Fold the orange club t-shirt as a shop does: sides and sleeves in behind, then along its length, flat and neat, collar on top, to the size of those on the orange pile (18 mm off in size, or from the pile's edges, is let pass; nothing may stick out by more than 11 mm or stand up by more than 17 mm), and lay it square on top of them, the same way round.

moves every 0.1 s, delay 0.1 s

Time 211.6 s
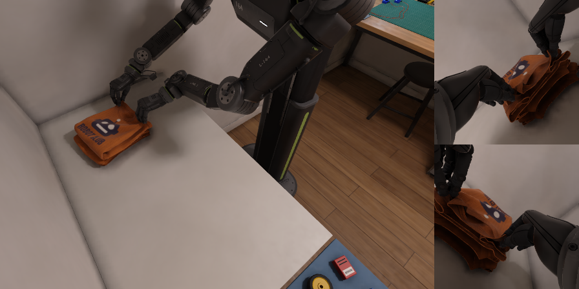C553 R403665433471588463445453431000t509532606i514544606m501542607r490538602l477540592e480609509 L429664412455586476575551542000t513467606i519455606m502456607r489462602l477460592e514611379

hold
hold
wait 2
Re505505495
R501499499e512512489
Re519518482
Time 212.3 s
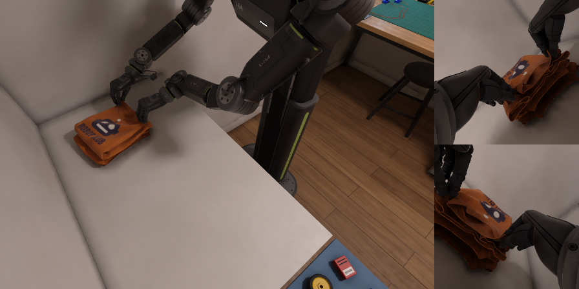C553 R403666433470588463446452431000t509532606i514544606m501542607r490538602l477540592e481610509 L429664412455586476575551542000t513467606i519455606m503456607r489462602l477460592e515611379

Re523522477
Re524521474
hold
hold
hold
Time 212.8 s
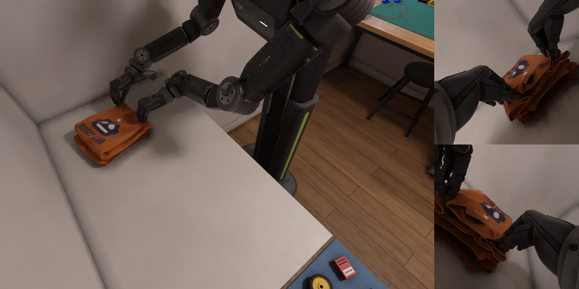C553 R403665433470588462446452431000t509532606i514544606m501542607r490538602l477540592e489617501 L429664412455586476575551542000t513467606i519455606m502456607r489462602l477460592e515611379

hold
hold
hold
R502499500501500499500t505523492i502487495 L502499500501500498500t501477492m501508496r500499500l500499500
R503499501504500497500t504513496i502493497m502498497r499506501l498506501 L503499501502501496500t500487496i498505498m501502498r500494500l499496500
R504499503507500495500t503499498i503504499m502507498r499515502l499510500 L504500503504501493500t499502498i499495499m501493498r499488500l498486501e503502498
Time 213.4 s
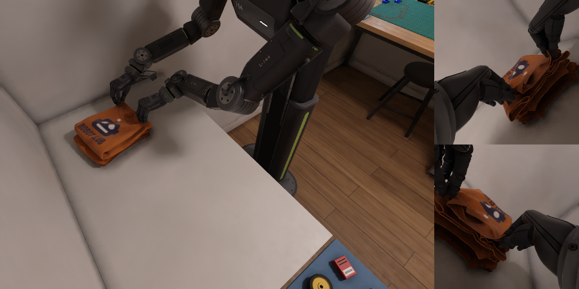C553 R403666433470588463446453431000t510533606i515544606m501542607r490538602l477540592e490618500 L429664412455586476575551542000t513467606i519455606m502456607r489462602l477460592e514611379

R505499504509500493500t502491499i502511500m501511499r499515500l500515500 L505501504505502490500t499511499i499491500m501488500r499484501l499486500
R507499506511500492500t502489498i501512499m501510498r501510499 L505502506507503487500t499512498i500487500m501489499r501491500l501488500
R510500507512500491500m501508500r501506499l501507499 L506503507508504485500i500492499m500494499r501493500
R511500509513500491500t500496500i500503500m501504500l501504499 L506503508508504484500t500503499i500497499l501496500
R512500511512500491500 L507503509508503485500
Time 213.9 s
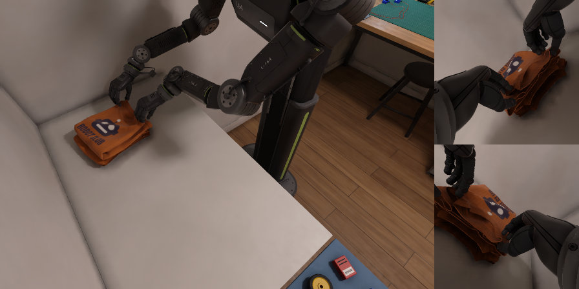C553 R405666435479594474442466426018t513524604i517555605m503554605r490554602l476555592e488617502 L431665414467593483583537543020t512476604i518444606m504444606r490447602l476444592e515611378

R513500512509500493500 L508502510506502488500i500501500m500501500
R514500512507500495500t500501500i500499500 L508500510505501491500
R513497509506500496500 L508498508504501493500e497498500
R511494507506500496500 L508495506503500494500e496497496
R507490504505500496500 L508490501e496497492
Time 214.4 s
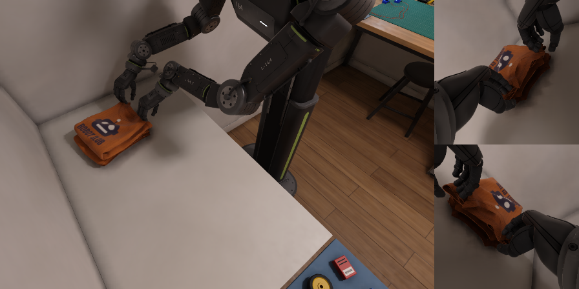C553 R410666440488598486439482423020t512523605i517556605m504556605r490556602l477558591e490616505 L434666418483598492589519542019t513477604i518445605m503445605r490444602l477442592e515611378

R504486501504500497500 L507486498501500498500
R501483498503500497500 L504484494501500498500
R498482496503500498500 L501483493501500498500e494494487
R495483493503500498500 L498484490501500497500e491490486
R493485490 L495486489e489488486
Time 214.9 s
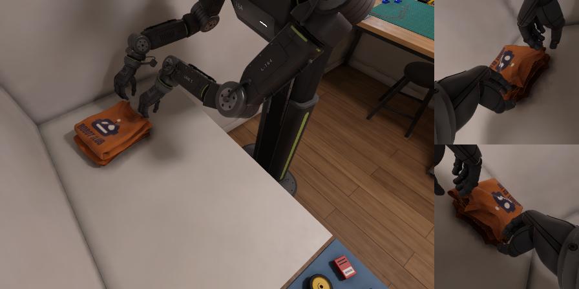C553 R412661441493599492439489422020t512523605i517555605m504556605r490556602l477558591e488615506 L436661417487599494589514543019t513477604i518445605m503445605r490444602l477442592e514610374

R491487488502500498500 L493487488501500497500e489488487
R491488488 L492488488501500498500e489488488
R491488488502500499500 L492488488501500498500e489488488
R491488488502500499500 L493489488501500498500e489487488
R492489489 L493489489e490487489
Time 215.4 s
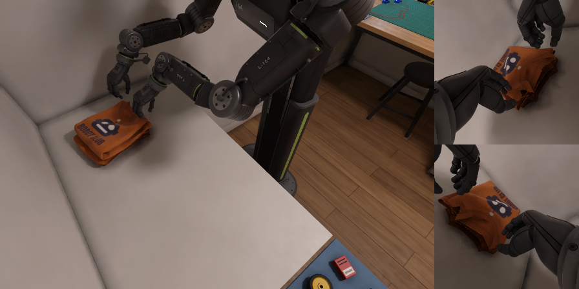C553 R408656436496600495438493422020t512523605i517555605m504556605r490556602l477558591e482615501 L433656413491599495590510543019t513477604i518445605m503445605r490444602l477442592e509605367

R492490490 L494490490501500499500e490488490
R494492492 L495492492501500499500e491489492
R496494494501500500500 L496494493e492490493
hold
hold
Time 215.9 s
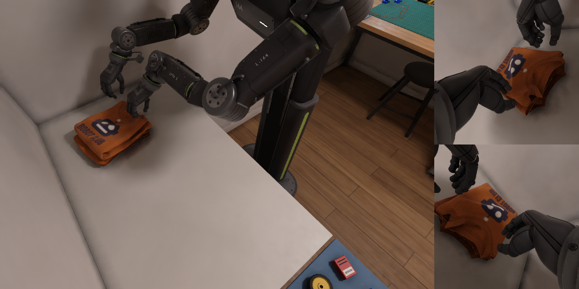C553 R404653433496600496438495421020t512523605i517555605m504556605r490556602l477558591e479614498 L430653409492600497590508543019t513477604i518445605m503445605r490444602l477442592e506601364

R501498499500500500500
hold
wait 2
R499498497t500494500i500506500m500505500r500505500l500505500 L502498496500499500500t500507500i500493500m500493500r500493500l500494500
R496496493t500489500i500511500m500511500r500509500l500511500 L502496491500498500500t500512500i500488500m500487500r500491500l500488500
R492493488t500484500i500516500m500513500r500512500l500515500 L502495485500496499500t500515500i500485500m500486500r500486500l500485500e499494490
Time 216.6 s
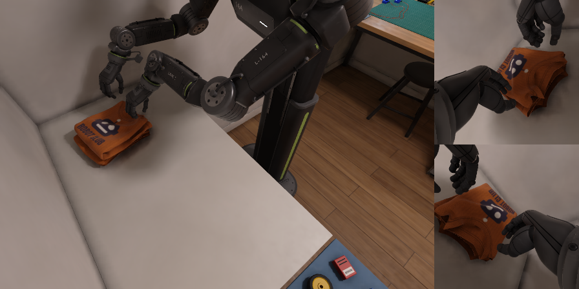C553 R404653432497600496438495421022t512522605i517556605m504557605r490557602l477559591e478614498 L430653409493600497590508543022t513478604i518443605m503443605r489443603l477441592e505600364

R488491484501500499500i500511500m500512500r500511500 L502494479501494499500i500489500m500489500e498492487
R485490480t500493500i500506500r500508500l500506500 L501494474501493499500r500493500e497490483
R482489476l500501500 L501495470501492499500e495486480
R480490474l500501500 L499495468501491499500e495484480
R479491473501500500500 L499497468501491498500e496485483
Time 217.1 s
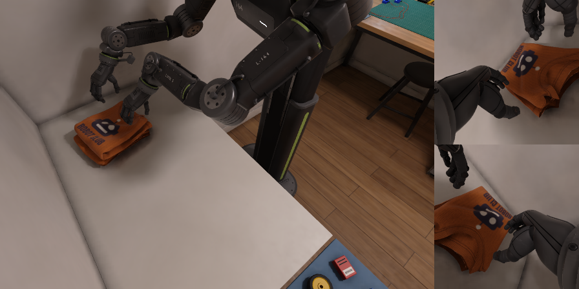C553 R399650426498600497438496421053t512507605i518572605m503572605r490572602l477574592e472613491 L430651401494600497586507550052t512493604i518428605m503428605r489428603l477426592e505597358

R478493473501500500500 L498498469501491498500e496486485
R478494472 L497500470501492498500e498489487
R478495472501499500500l500499500 L496501470501492498500
R478495472501499500500 L495502470501492498500
R478496472501499500500 L495504471501492498500
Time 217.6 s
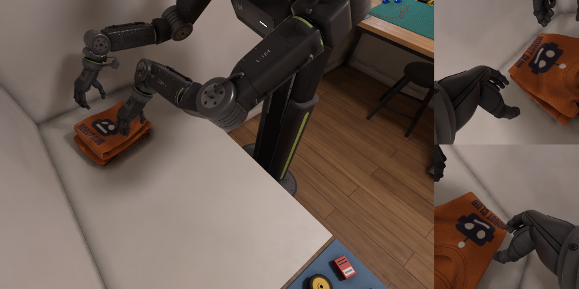C553 R389648415499600498439498421053t512506605i518572605m503572605r490572602l477574592e463610479 L428651388497600498580504560052t512493604i518428605m503428605r489428603l477426592e503592352

R478496473501499500500 L495505473501493499500
R480497474501499500500 L495506475501493499500
R482497477 L495506478501494499500
R486498482501500500500 L496505483501495499500
R490498486 L497503487
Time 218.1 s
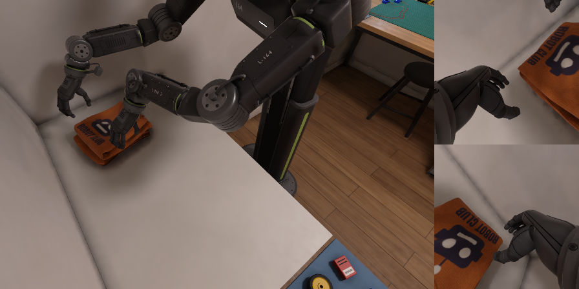C553 R380647405500600500440500420053t512506605i518572605m503572605r490572602l477574592e455602466 L426653378499600499573501568052t512493604i518428605m503428605r489428603l477426592e504592350

R495498492 L499501492
R498498496
hold
R501498500
hold
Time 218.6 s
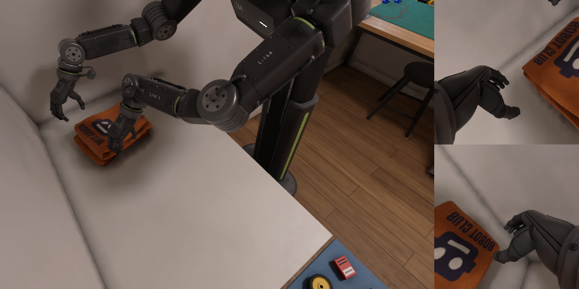C553 R377647401500600500440500420053t512506605i518572605m503572605r490572602l477574592e452598461 L425654374500600500572500570052t512493604i518428605m503428605r489428603l477426592e504592350

hold
L500502500500499500500
L498504499
L496508498500498500500
L494511497500497500500
L492514497500496500500
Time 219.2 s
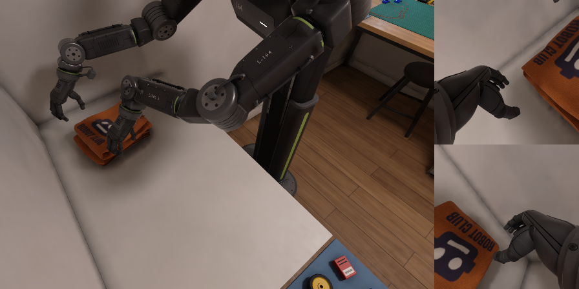C553 R377646401500600500440500420053t512506605i518572605m503572605r490572602l477574592e452598461 L424656374500600500571500571052t512493604i518428605m503428605r489428603l477426592e504592351

L490516497500495500500
L490517498500494501500
L490519499500494501500
L491519501500495501500
L492520503500496500500
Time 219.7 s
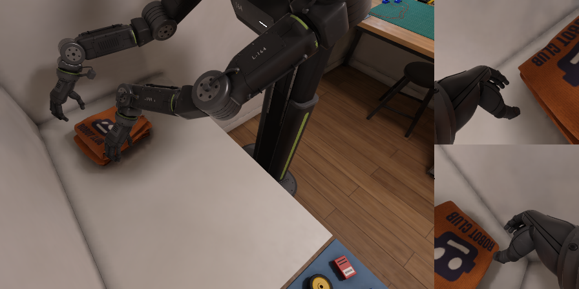C553 R377646401500600500440500420053t512506605i518572605m503572605r490572602l477574592e452598461 L419663373500600500565500576052t512493604i518428605m503428605r489428603l477426592e501593360

L493518504500497500500
L494516504
L496512504499498501500
L498508503
L500504502
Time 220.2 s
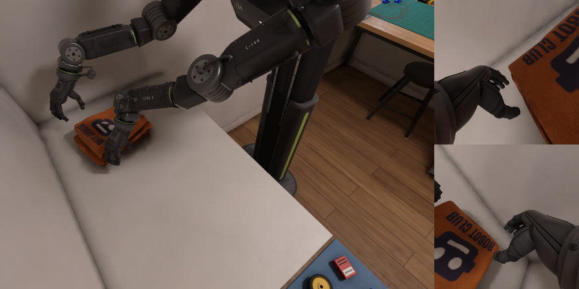C553 R377646402500600500440500420053t512506605i518572605m503572605r490572602l477574592e452598461 L415671375500600500562500578052t512493604i518428605m503428605r489428603l477426592e497592377

hold
hold
hold
hold
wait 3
Le499500495
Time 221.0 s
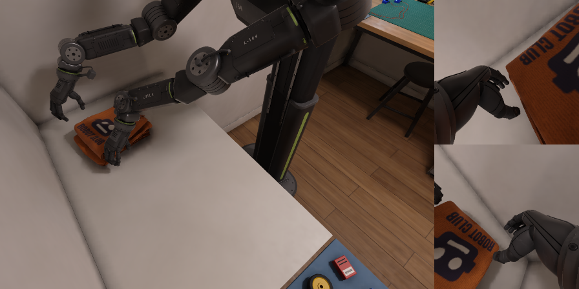C553 R377646401500600500440500420053t512506605i518572605m503572605r490572602l477574592e452598461 L415671375500600500562500578052t512493604i518428605m503428605r489428603l477426592e496591380

Re499504498 Le500505487
R502498500e498508499 L503497499e500510479
Re497513500 Le501514475
Re496516501 Le501517475
Re496518501 Le500519476
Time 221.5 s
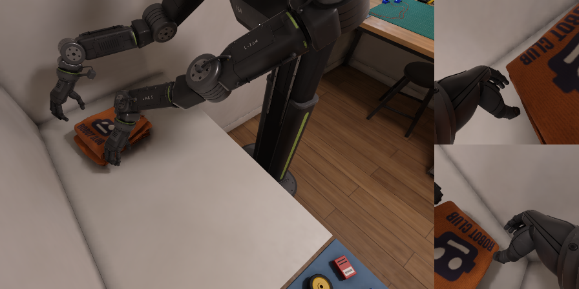C553 R377646402500600500440500420053t512506605i518572605m503572605r490572602l477574592e452601461 L415671375500600499562501579052t512493604i518428605m503428605r489428603l477426592e496594374

Re495519501 Le500519478
Re495520500 Le499518480
Re494520500 Le499518483
Re494519500 Le498518485
R501499500e494516499 L501500499e498516488
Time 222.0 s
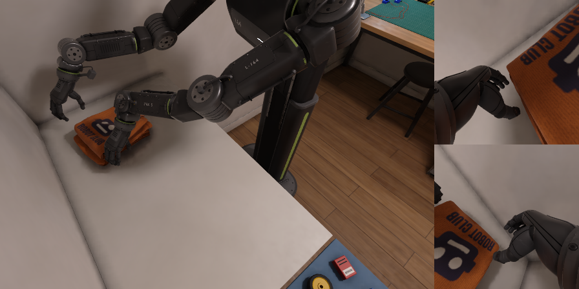C553 R377646402500600500440500420053t512506605i518572605m503572605r490572602l477574592e451609463 L415671375500600500562501579052t512493604i518428605m503428605r489428603l477426592e497602365

Re495513499 Le498513492
R501500500
Re497505498 Le499506498
hold
hold
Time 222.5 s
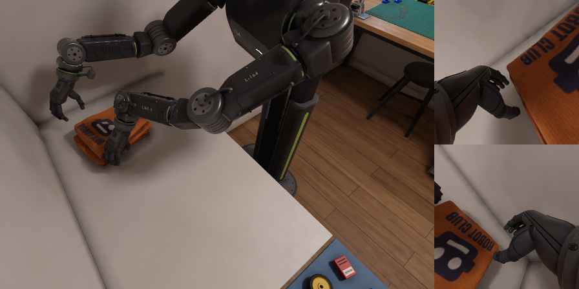C553 R377646402500600500440500420053t512506605i518572605m503572605r490572602l477574592e450615463 L415671375500600500562500579052t512493604i518428605m503428605r489428603l477426592e496606361

hold
hold
L501500501
L500500502
L498499503
L496499505
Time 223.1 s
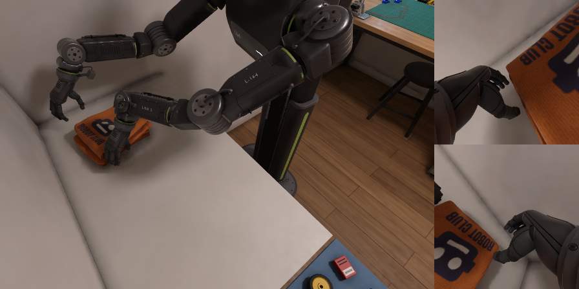C553 R377646402500600500440500420053t512506605i518572605m503572605r490572602l477574592e450615463 L415671375500600500562500579052t512493604i518428605m503428605r489428603l477426592e496607361

L495499506
L495499506
L496499506
L497499504
hold
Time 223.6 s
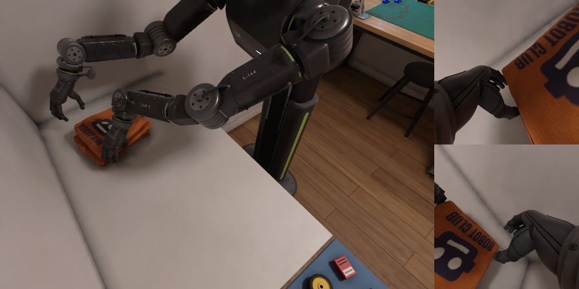C553 R377647402500600500440500420053t512506605i518572605m503572605r490572602l477574592e450615463 L413671378500600500562500579052t512493604i518428605m503428605r489428603l477426592e495606365

hold
hold
hold
L504498497
L508497495
L512494492500502500500e505498478
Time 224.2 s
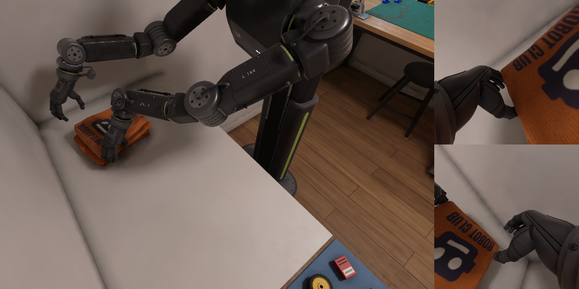C553 R377647402500600500440500420053t512506605i518572605m503572605r490572602l477574592e450615463 L412671378500600500562500578052t512493604i518428605m503428605r489428603l477426592e494606366

L515490491500503500500e506494471
L516484491499506501500e507491465
L516478493499508502500e508489464
L516473496498509502500e507485466
L515471498498509501500e504479470
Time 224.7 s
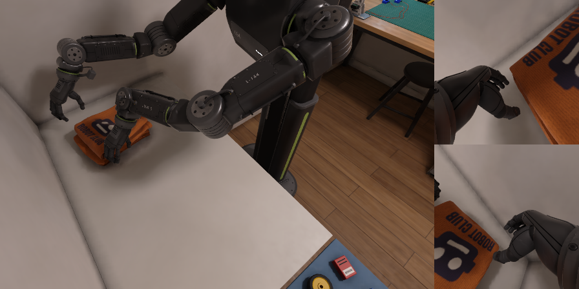C553 R377647401500600500440500420053t512506605i518572605m503572605r490572602l477574592e450616463 L417667375498600499566502575052t512493604i518428605m503428605r489428603l477426592e497604355

R502499500 L513472499499508501500e500475475
L511475500499507500500e499473480
L508479500499505500500e498476486
L507484500e498481491
L505490500500502500500e498488495
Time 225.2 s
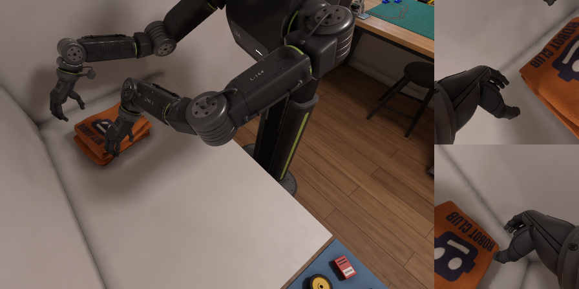C553 R377646401500600500440500420053t512506605i518572605m503572605r490572602l477574592e450615463 L421656375496600497574505567052t512493604i518428605m503428605r489428603l477426592e498595344

L503494500
hold
hold
hold
Ri500501500
Rt514506501i501508499m500503500r500501500
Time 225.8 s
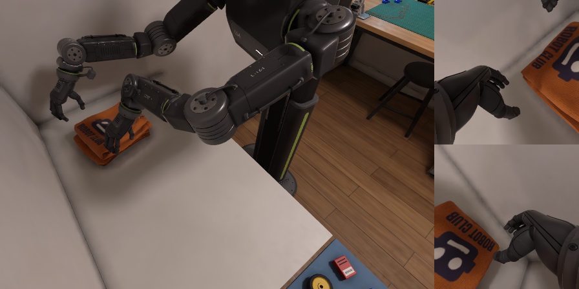C553 R377647401500600500440500420053t512506605i518572605m503572605r490572602l477574592e450615463 L422654375496600497575505566052t512493604i518428605m503428605r489428603l477426592e497592343

Rt537526495i502525494m500514500r499509500l499503499
Rt546547481i503536486m500533496r498524497l497509497
Rt531560466i504534482m500547485r497539486l493520489
Rt500558463i503521486m500540481r497536482l491524483
Rt488537474m500519488r498521487
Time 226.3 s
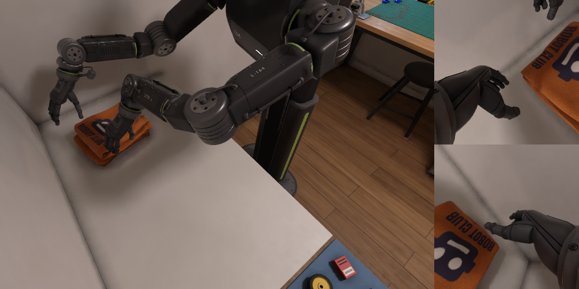C553 R377647401500600500440500420045t561549589i521607593m503605602r488597599l473584588e450615463 L422654375496600497575505566052t512493604i518428605m503428605r489428603l477426592e497592343

Ri501507493m500508493r499509492
Rt493505498m500504496r499505495l499504495
Rt495502500 Lt500500501l500498499
Lt513494501i500492499m500497501r500499500
Rt498501500 Lt536474495i501478495m500485501r499490500l499496498
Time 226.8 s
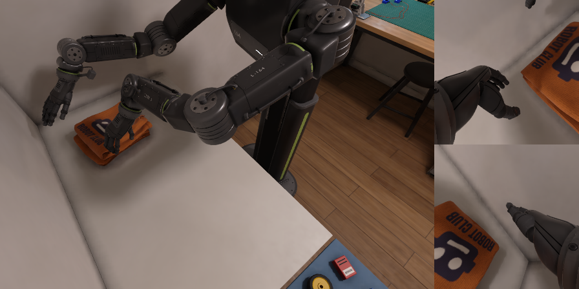C553 R377647401500600500440500420026t549586563i523620582m503629586r485621582l467602572e450615463 L422654375496600497575505566052t512493604i518428605m503428605r489428603l477426592e497592343

Rt500501499 Lt546454481i503463486m500465495r498478498l495487494
Lt532440467i504462479m500457487r497462488l492476486
Lt501442462i503478485m501465485r497463482l491476484
Rt501500500 Li502491492m501481488r498475483l494482485
Lt486482489i501495495m500491492l497492492
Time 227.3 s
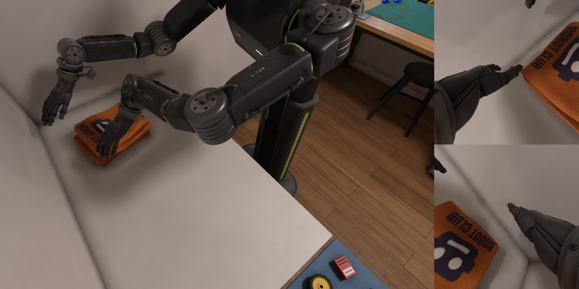C553 R377647401500600500440500420025t547587563i523620582m503629586r485621582l467603571e450615463 L422654375496600497575505566035t563431574i522385587m503382596r486390593l470407582e497592343

Rt499500500 Lt492494497m500494494r500497496l499496496
Rt498501500 Lr500497497
R502499500499500501500t497501500 L500499501499501501500i500499499l499498497
R503500501497500502500t496502500 L498499503498502502500l499500500e496495504
R504502501495499503500t499500500 L496499506497504504500r500499499
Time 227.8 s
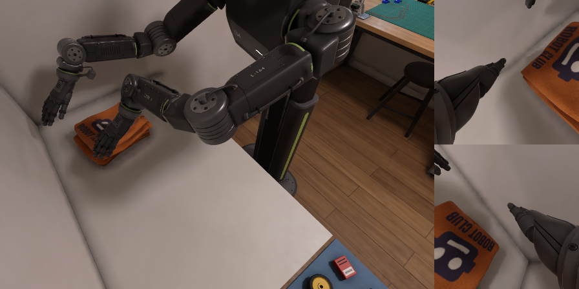C553 R377647401500600500440500420025t546587563i523620582m503629586r485621582l467603571e450615463 L422654375496600497575505566025t548413563i523380582m504371586r486380584l467399574e497592343

R506504502494499505500t501500500 L494499508496505506500r500500499l499498497e493492507
R507507503492499506500t499500500 L491500509494507508500
R507510503491499507500t499500500 L488500510493508509500i500500499l500498497
R507513503490499507500 L487501511493508509500r500500499
R508516502489499508500t501500500 L486502511493508509500i500500499r500500499
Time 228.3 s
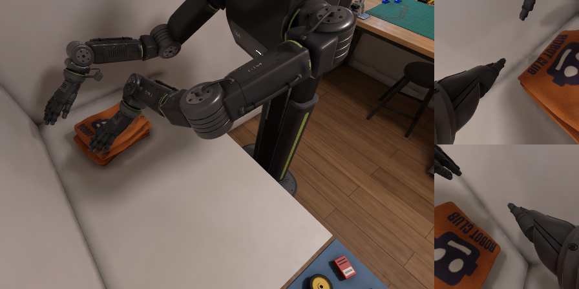C553 R378649402493599491441489420025t546587563i523620582m503629586r485622582l467603571e454621467 L418654377487599491579515560025t547413563i523380582m504371586r486381585l467399574e495590345

R508520502489499508500t500501500 L485506510494507509500
R508523501490498507500 L483511508494506509500r499496495
R507524501491498506500t501500500 L483516506495505509500i500500501
R507524500492499505500 L484520504496505508500e501524519
R506524500493499505500 L485522503497504507500e504528519
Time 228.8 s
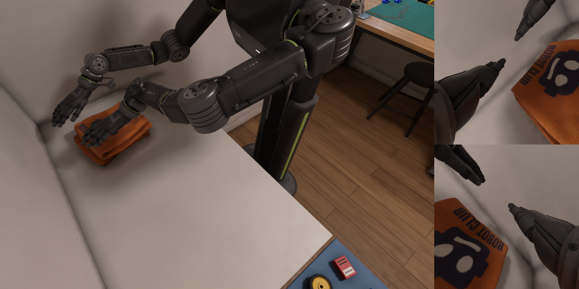C553 R380657402484596477445472422025t546588562i523620582m503629586r485622582l467603571e461628472 L411657381475595484581530550025t547413563i523379581m504371586r486382586l467399574e493593352

R506523500494499505500 L487522501497503506500e506530520
R506521500495499504500t499500500 L488521500497503506500e506529520
R505519500495499503500 L490519499497502505500e506526520
R504515499t500500501 L492516499498502504500e505521518
R503511499497500502500t499501500 L495512499e504516514
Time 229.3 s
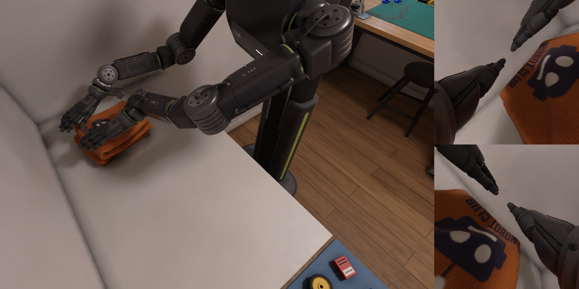C553 R382666402478592469448462424026t548587562i523620582m503629586r485622582l467603571e465632473 L405666382466592482581538545025t547413563i523380582m504371586r485381585l467399574e495604359

R502506499 L498507499
Rt501500500
R502500500 L501501500500500501500
hold
Rt499500500
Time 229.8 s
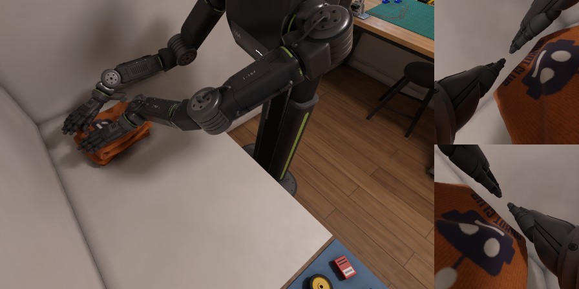C553 R382669402477591466449459425025t548587562i523620582m503629586r485622582l467603571e466632473 L403669382464592481581540543025t547413563i523380582m504371586r485381585l467399574e496608362

hold
R501500500 L501500499
R501501499 L501501499
R501503499t498501500 L501503499e502506505
R501505499t499501500 L501505499e503508506
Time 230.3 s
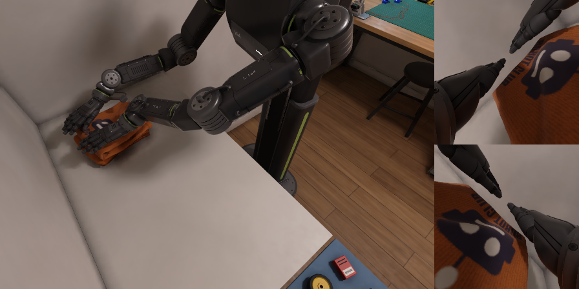C553 R382669402477591466449459425025t547587562i523620582m503629586r485622582l467603571e466632473 L403669382464591481580541543025t547413563i523380582m504371586r485381585l467399574e496608363

R501506500t501500500 L502506500e504508507
R501506500 L502506499e503507507
R501506500 L502507499e502506508
R502506499t499500500 L501507500e502506508
R502507499t501500500 L501507500
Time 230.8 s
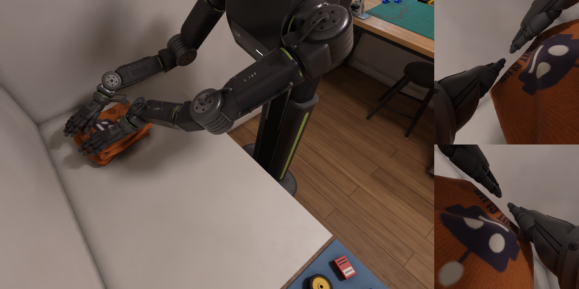C553 R382672402477591466449459425025t547587562i523620582m503629586r485622582l467603571e466632472 L403672382464591481580541543025t547413563i523380582m504371586r485381585l467399574e498611365

R501507499t499500500 L501506500
R501506499 L501506499
R501506500 L502507499
R501506500 L502507499
R501506499 L502507499
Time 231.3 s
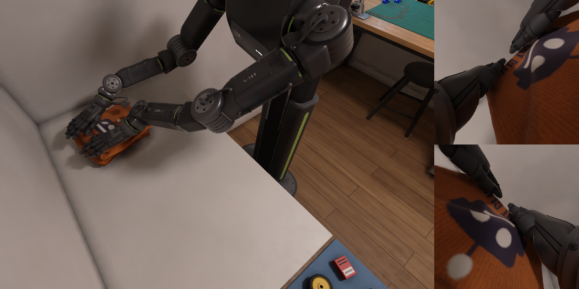C553 R382675401477591466449459425025t546587562i523620582m503629586r485622582l467603571e466632471 L402675382464591481580541543025t547413563i523380582m504371586r485381585l467399574e498612367

R501507499 L501506499
R502507499 L501506499
R502507499 L501506499
R501506500 L502507499
R501506500t501500500 L502507500
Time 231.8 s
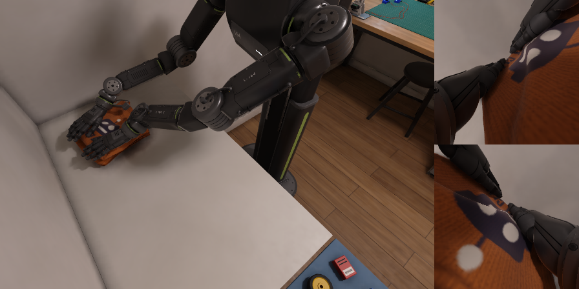C553 R382678401477591466449459425025t546587562i523620582m503629586r485622582l467603571e466632470 L402678381464591481580541543025t547413563i523380582m504371586r485381585l467399574e498613370

R501506500 L501506500
R501505499 L501505500
R501504499 L501504499
Rt499500500
hold
